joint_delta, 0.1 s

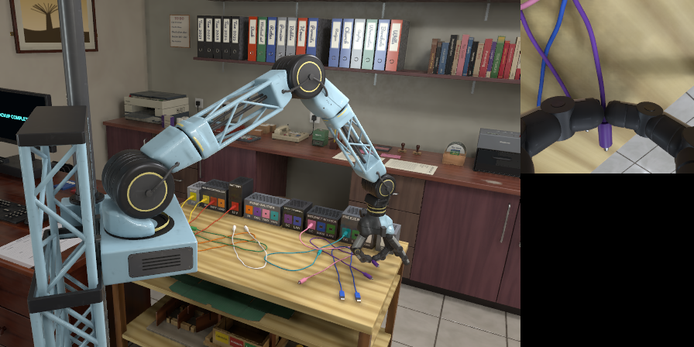R joints -13 58 -7 85 8 35 12, 823 114 843, 5 -1 -100, 99 -15 5, 0, tips 0 -15 158, 30 107 169, 0 8 160, -30 109 169. Torso joints 584. Base. Camera -9 -986 1565, 33 89 -31, 94 -34 4

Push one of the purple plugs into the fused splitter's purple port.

R500497501502498500497500t500503499i500501500m500494497r500499500 B500500500
